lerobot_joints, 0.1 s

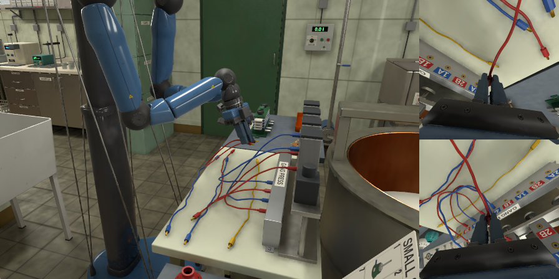R joints -42 6 107 -17 -97 63, 451 24 193, 38 -6 -92, 42 90 12, 11. L joints -1 -15 114 -4 -76 30, 427 228 113, 39 7 -92, -46 88 -13, 11. Torso joints 801. Base. Camera 646 -945 584, -30 88 -37, 95 32 0
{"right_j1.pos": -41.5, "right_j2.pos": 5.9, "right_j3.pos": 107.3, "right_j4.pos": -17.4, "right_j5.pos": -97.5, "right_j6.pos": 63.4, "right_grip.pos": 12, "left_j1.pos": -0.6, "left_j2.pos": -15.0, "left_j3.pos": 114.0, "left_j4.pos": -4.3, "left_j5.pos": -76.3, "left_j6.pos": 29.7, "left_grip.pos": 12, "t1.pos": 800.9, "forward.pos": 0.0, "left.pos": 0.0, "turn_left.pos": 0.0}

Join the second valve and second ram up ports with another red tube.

{"right_j1.pos": -40.8, "right_j2.pos": 11.0, "right_j3.pos": 101.0, "right_j4.pos": -13.7, "right_j5.pos": -93.1, "right_j6.pos": 55.3, "right_grip.pos": 0, "left_j1.pos": 0.2, "left_j2.pos": -11.9, "left_j3.pos": 109.8, "left_j4.pos": -0.3, "left_j5.pos": -74.5, "left_j6.pos": 21.5, "left_grip.pos": 0, "t1.pos": 800.9, "forward.pos": 0.0, "left.pos": 0.0, "turn_left.pos": 0.0}
